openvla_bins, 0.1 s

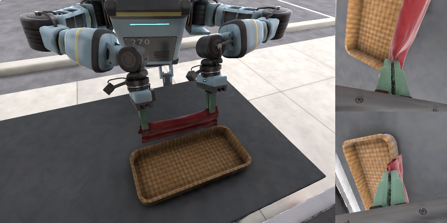R -75 44 546, 9 93 37, -36 -31 88, 3. L 155 -10 604, 10 93 36, -35 -30 89, 3. Base. Camera 552, 2 -69 -72

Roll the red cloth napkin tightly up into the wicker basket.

132 137 122 124 129 126 0 131 137 122 123 129 126 1 128 128 128
